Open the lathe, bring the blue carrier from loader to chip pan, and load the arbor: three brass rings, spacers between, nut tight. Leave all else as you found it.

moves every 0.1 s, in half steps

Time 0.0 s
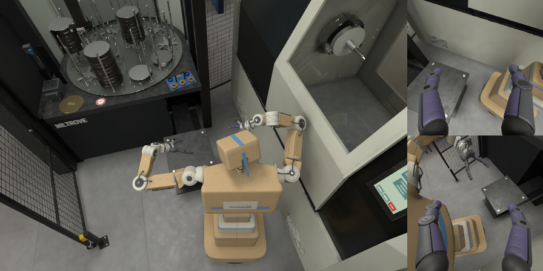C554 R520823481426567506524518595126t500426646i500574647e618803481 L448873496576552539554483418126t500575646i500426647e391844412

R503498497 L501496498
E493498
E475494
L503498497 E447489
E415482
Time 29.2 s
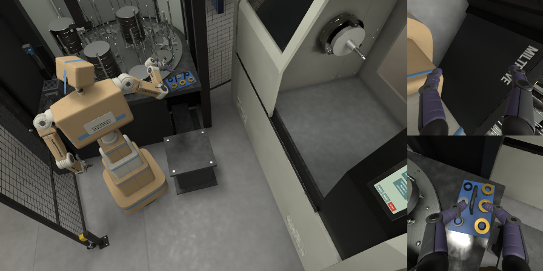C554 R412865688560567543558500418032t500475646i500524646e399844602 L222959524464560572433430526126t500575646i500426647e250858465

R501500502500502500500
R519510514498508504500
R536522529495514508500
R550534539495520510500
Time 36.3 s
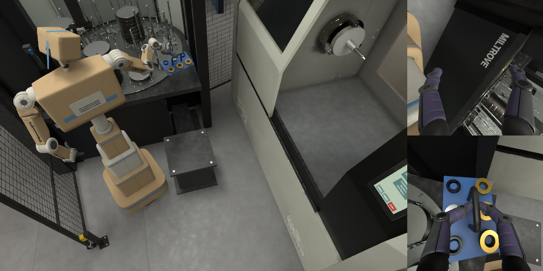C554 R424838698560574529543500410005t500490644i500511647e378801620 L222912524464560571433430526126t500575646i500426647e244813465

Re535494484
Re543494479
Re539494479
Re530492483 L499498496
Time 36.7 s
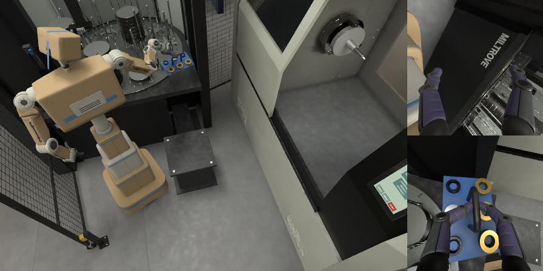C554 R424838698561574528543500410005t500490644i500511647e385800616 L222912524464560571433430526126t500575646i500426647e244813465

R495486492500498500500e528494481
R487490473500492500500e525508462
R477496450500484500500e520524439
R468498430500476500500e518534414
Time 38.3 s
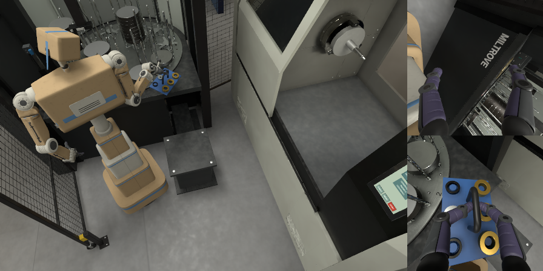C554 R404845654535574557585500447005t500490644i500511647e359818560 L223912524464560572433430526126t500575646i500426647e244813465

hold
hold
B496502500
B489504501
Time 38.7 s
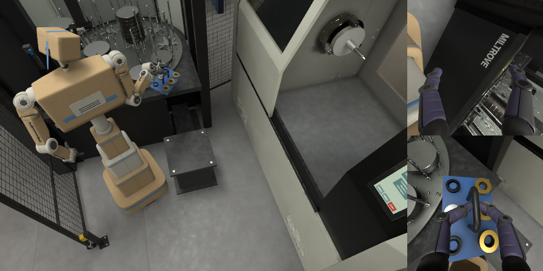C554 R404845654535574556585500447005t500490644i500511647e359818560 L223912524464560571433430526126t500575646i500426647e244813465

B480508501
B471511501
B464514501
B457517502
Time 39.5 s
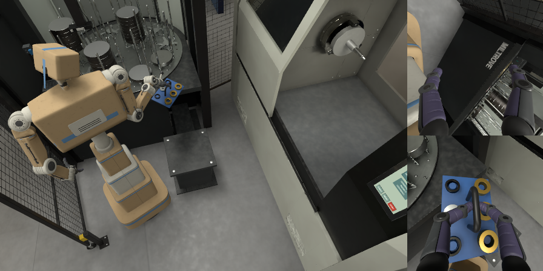C554 R412845616535574557585500448005t500490644i500511647e367818525 L232912484464560571433430525126t500575646i500426647e254813429

B434526503
B432526503
B432526502
B433526502
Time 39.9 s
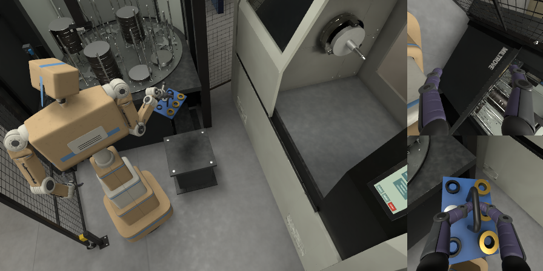C554 R419845588534575557586500449005t500490644i500511647e375818497 L240912454463560571433430524126t500575646i500426647e262813400

B435526503
B440524503
B443522502
B449520502
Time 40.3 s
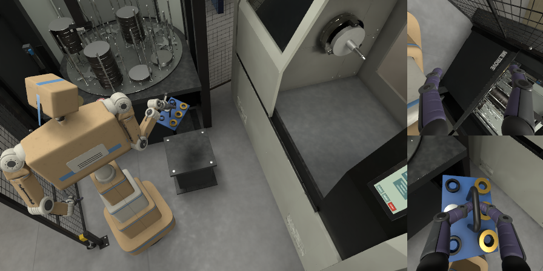C554 R424845565534574558586500449005t500490644i500511647e382818470 L246912430463560571433430524126t500575646i500426647e269813372

R496490500 B456518502
B461515502
B470511501
B478509501
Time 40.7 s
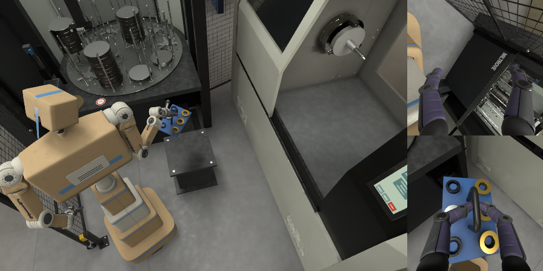C554 R429845547534574558586500450005t500490644i500511647e387818453 L252912411462560571433430523126t500575646i500426647e274813355

B487506500
B494502500
B497498499
B495494497
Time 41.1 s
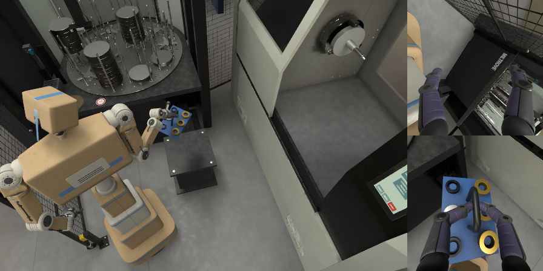C554 R430845545534574558586500450005t500490644i500511647e388818450 L253912409462560571433430524126t500575646i500426647e276813351

B491490494
B486486492
B482482490
B478479489
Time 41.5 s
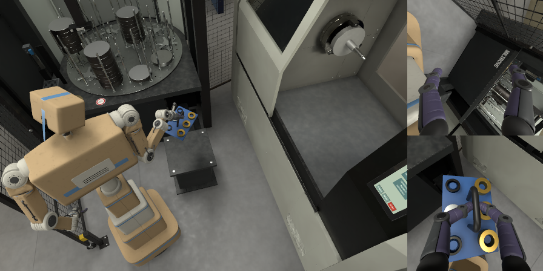C554 R440845541535574557585500448005t500490644i500511647e396818447 L260912409464560571433430525126t500575646i500426647e282813351

B474476487
B471473484
B468469482
B465467481
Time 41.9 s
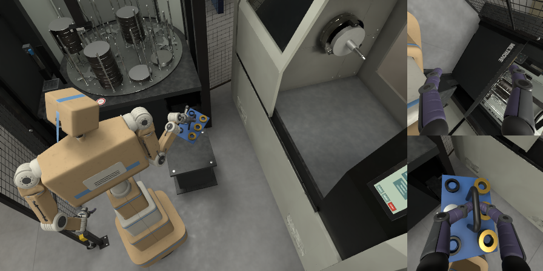C554 R465845532538574555583500444005t500490644i500511647e413818441 L278912410468560573434430528126t500575646i500426647e295813350

B463466481
B460463479
B459462478
B457460477
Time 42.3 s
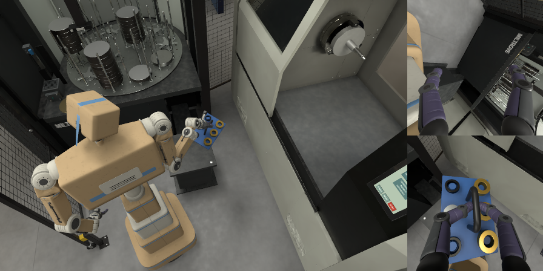C554 R494845519541575553579500439005t500490644i500511647e436818432 L300912408472560575436430532126t500575646i500426647e313813348

B457460477
B455458477
B456460477
B455459477
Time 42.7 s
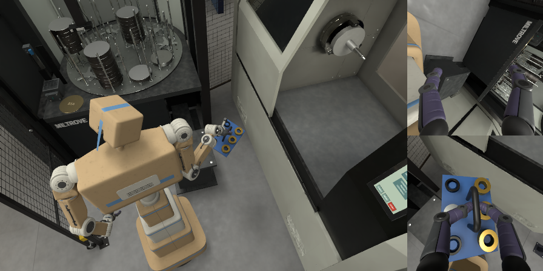C554 R521845505544574550575500434005t500490644i500511647e462818419 L321912406477560576438430536126t500575646i500426647e333813344

B457460477
B459461478
B460463479
B462465480
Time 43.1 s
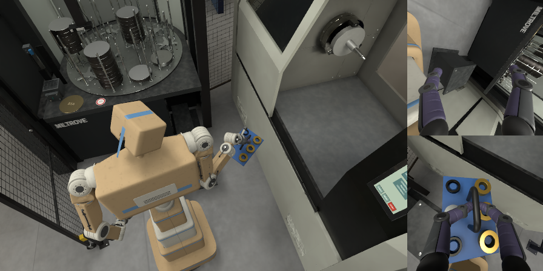C554 R554845485548575547570500429005t500490644i500511647e485818406 L347912401482560578441430541126t500575646i500426647e351813339

B465467481
B467469482
B470472484
B473474486
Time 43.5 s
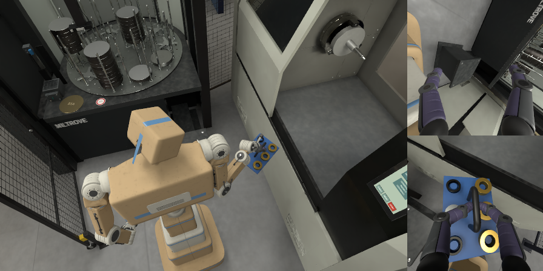C554 R575845470550574544566500425005t500490644i500511647e503818394 L364912396486560579443430543126t500575646i500426647e366813335

B476478488
B480482490
B484485491
B489489494
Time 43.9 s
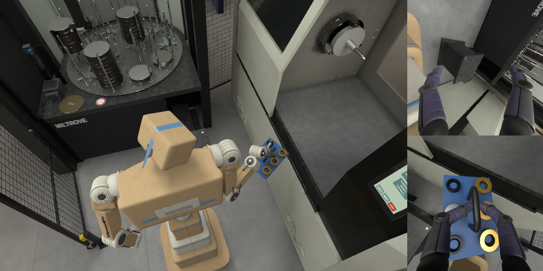C554 R586845461551574543564500424005t500490644i500511647e514818386 L373912394488560579444430545126t500575646i500426647e375813331

B493493496
B497497498
B500496499
B503491500
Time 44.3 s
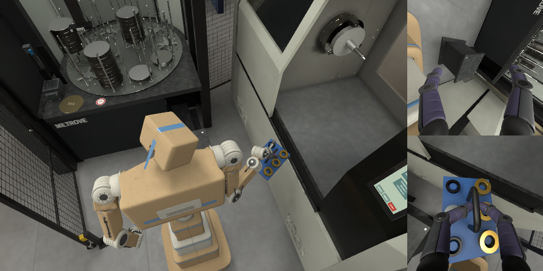C554 R589845459552574543564500423005t500490644i500511647e516818385 L375912393489560579445430545126t500575646i500426647e377813331

B506483499
B509475499
B512468498
B514462498
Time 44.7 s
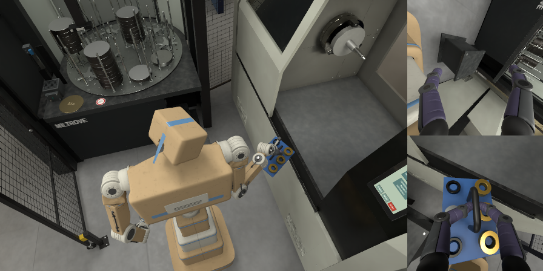C554 R599845466552574542563500423005t500490644i500511647e525818391 L386912401489560579445430546126t500575646i500426647e386813337

L499498502 B517455497
B518450497
B520444497
B522439497
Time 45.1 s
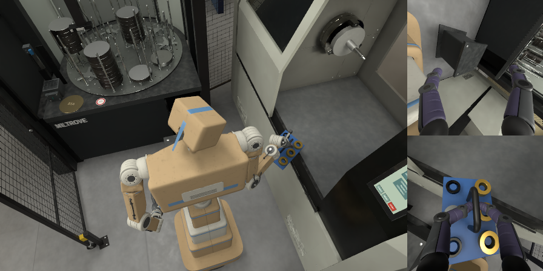C554 R619845479552574542563500422005t500490644i500511647e543818403 L404912415490560579445430546126t500575646i500426647e403813351

B523436496
B524433496
B524432496
B524430496
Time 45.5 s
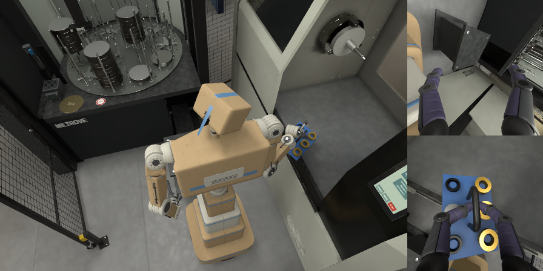C554 R641845493552574541562500422005t500490644i500511647e567818420 L426912432491560579446430547126t500575646i500426647e427813369

B524431496
B525430496
B524434496
B523436496
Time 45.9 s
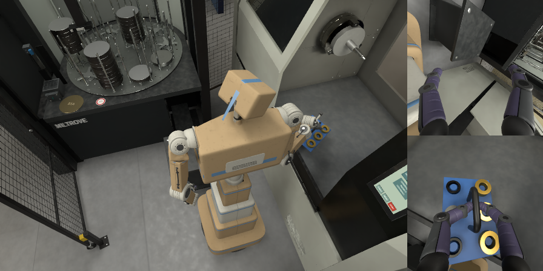C554 R671845511553575540561500421005t500490644i500511647e592818437 L455912452492560579447430547126t500575646i500426647e451813388

B521440497
B520443497
B519447497
B516454497
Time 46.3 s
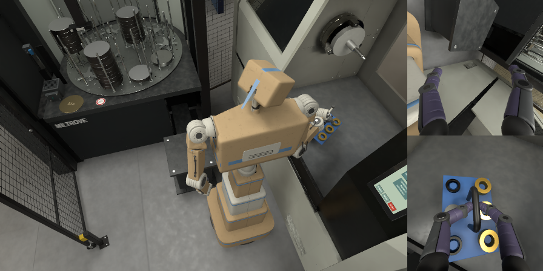C554 R689846522553575540560500420005t500490644i500511647e613818450 L473912465492560579447430548126t500575646i500426647e472813402

B515459497
B513466498
B510473499
B506481499
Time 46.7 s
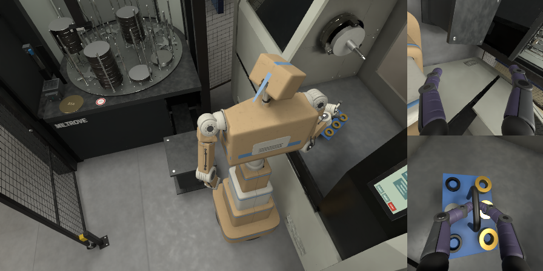C554 R704845531554575540560500420005t500490644i500511647e626818458 L487912475493560579447430548126t500575646i500426647e485813412

B504488499
hold
hold
hold
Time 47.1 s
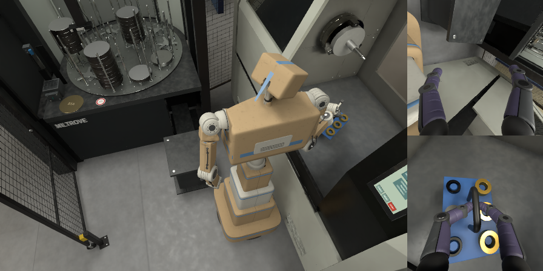C554 R705845531554574540560500420005t500490644i500511647e629818460 L489912476493560580447430548126t500575646i500426647e487813414

hold
hold
hold
hold
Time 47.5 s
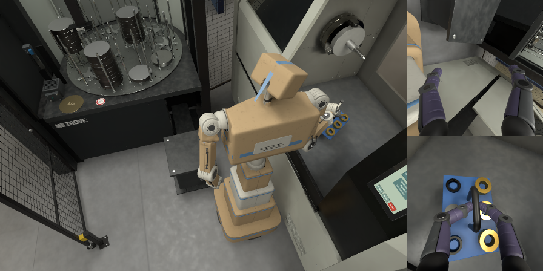C554 R706845531554575540560500420005t500490644i500511647e629818460 L489912476493560580447430548126t500575646i500426647e487813414

R494488498
hold
hold
hold
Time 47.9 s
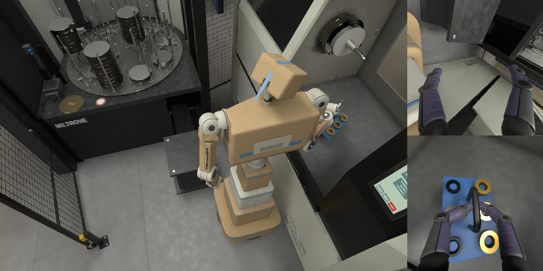C554 R705845531554575540560500420005t500490644i500511647e629818460 L489912476493560580447430548126t500575646i500426647e487813414

Re518496486
Re544488462
R497488498e562480451
Re565474453
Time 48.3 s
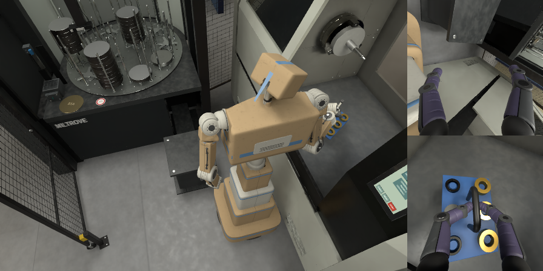C554 R706845531554574540560499420005t500490644i500511647e637816453 L489912476493560580447430548126t500575646i500426647e487813414

R493494493e558472456
R486508475e526472450
R481524457e490476449
R480538449e466480454
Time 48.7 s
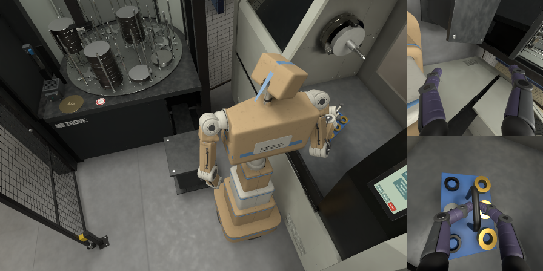C554 R704849527554575540560500420005t500490644i500511647e643810443 L489912476493560580447430548126t500575646i500426647e487813414

R484542454
R489544470
R492544487
R494542498
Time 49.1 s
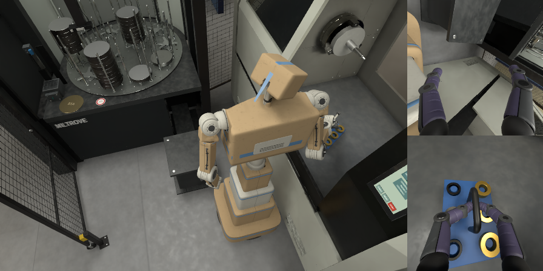C554 R703861520554574540560500420005t500490644i500511647e636809439 L489912476493560580447430548126t500575646i500426647e487813414

R493536503
R489522505
R485512507
R481504509
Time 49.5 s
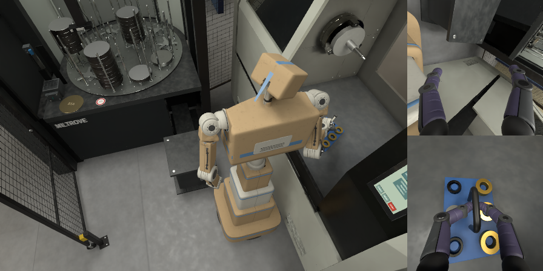C554 R701868522554574540560500420004t500490644i500511647e634811442 L489912476493560580447430548126t500575646i500426647e487813414

R485502511
R485504511500498500500
R486504510
R489498505
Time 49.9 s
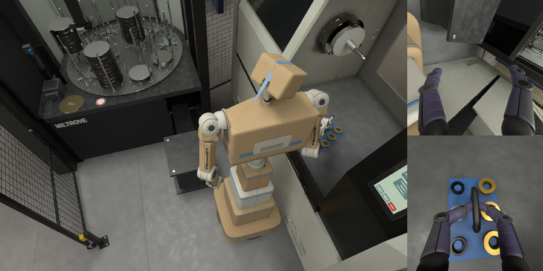C554 R699870524553574540560499420004t500490644i500511647e633812444 L489912476493560580447430548126t500575646i500426647e487813414

hold
R496492499
Rt500529481i500455465
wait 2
R498498499t500521488i500465478
Rt500507497i500489495
